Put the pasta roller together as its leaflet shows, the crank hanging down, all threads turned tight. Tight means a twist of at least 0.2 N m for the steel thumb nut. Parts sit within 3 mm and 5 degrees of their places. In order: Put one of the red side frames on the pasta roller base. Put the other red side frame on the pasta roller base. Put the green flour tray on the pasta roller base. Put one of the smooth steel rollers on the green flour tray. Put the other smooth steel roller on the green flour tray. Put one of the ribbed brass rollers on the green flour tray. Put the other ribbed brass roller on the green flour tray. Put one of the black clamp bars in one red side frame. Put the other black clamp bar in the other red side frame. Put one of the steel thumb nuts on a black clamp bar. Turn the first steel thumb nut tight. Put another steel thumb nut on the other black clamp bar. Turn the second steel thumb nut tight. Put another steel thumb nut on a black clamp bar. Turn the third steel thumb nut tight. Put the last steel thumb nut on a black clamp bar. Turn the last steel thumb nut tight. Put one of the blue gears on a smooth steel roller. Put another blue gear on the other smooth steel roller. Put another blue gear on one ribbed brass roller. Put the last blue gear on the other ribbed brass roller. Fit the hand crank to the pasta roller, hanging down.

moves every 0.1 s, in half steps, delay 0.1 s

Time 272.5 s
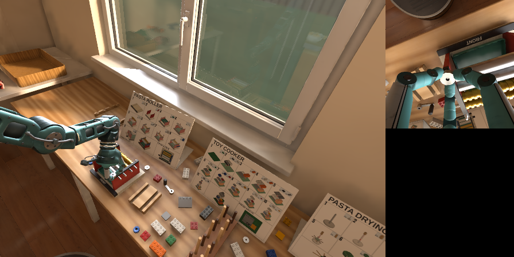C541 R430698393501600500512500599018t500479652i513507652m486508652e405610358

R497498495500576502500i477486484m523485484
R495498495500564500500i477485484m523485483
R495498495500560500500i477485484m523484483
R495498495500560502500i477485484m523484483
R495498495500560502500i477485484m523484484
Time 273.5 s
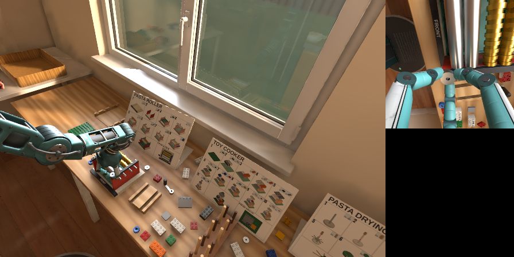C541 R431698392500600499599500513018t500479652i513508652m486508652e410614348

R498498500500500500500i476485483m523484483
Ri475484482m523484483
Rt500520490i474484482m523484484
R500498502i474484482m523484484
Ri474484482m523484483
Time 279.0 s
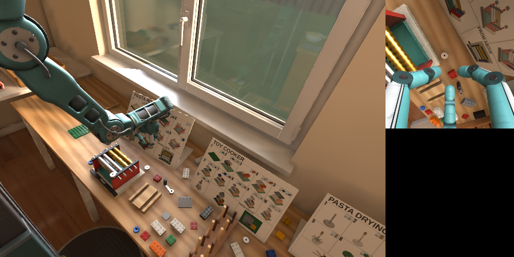C541 R464684432499600500599501490033t500475652i522512652m478512652e438618380

hold
hold
hold
hold
hold
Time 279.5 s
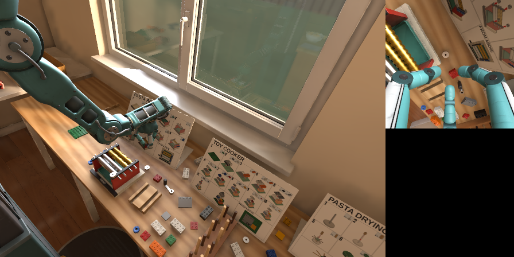C541 R464684431500600501599500490033t500475652i522512652m478512652e438618380

hold
hold
hold
R508502512503486497500t500498500i502501500m498501500
R516506522508468492500
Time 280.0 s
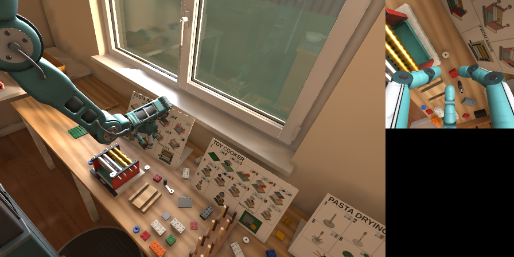C541 R464684431500600501600500491034t500474652i522512652m478512652e438618380

R522508531512446484500
R525508536513430478500
R521508533511418478500
R515508526507410479500
R508506518500406480500
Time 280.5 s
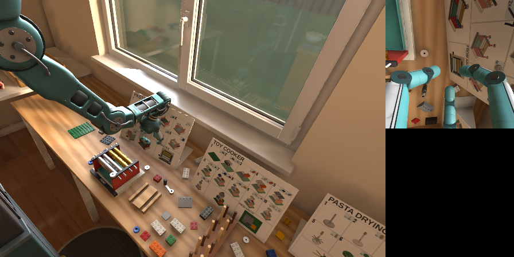C541 R470686441512598517581481556038t500473652i523513652m477513652e440614388

R502506509496404483500
R493504496490404488500
R487502487486404491500
R479502473479406493500
R476500462476408497500
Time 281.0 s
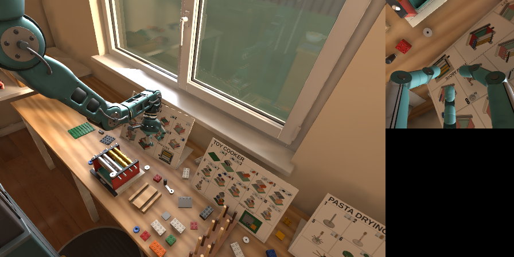C541 R469687440508598517513482597038t500473652i523514652m477513652e436614390

R471500455475416501500
R471502455475420503500
R479508467483418502500
R490514481491412502500
R494518489496408499500
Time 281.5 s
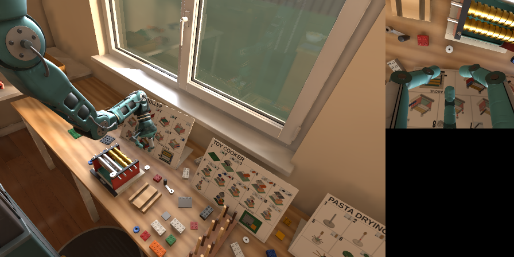C541 R462689429500600500431500573038t500473652i523514652m477513652e426621381

R495522493500406500500
R497528495500404500500
R497532495500406500500
R497540497502406500500
R498548498502408500500
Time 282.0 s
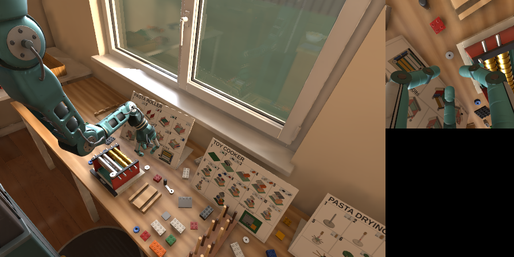C541 R461697428500600499400499492038t500473652i523514652m477513652e420625367

R498554498502418498500
R498560498502432500500
R498562498502450500500
R500554500502468500500
R498532500502484500500
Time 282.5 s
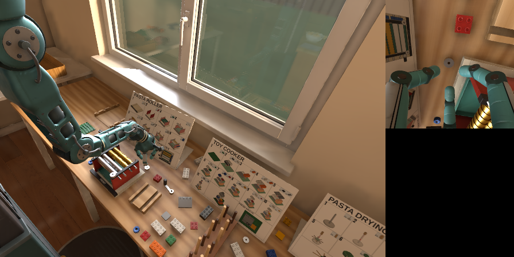C541 R461711427500600499419500441038t500473652i523514652m477513652e419626363

hold
hold
hold
R502520500
R503542503
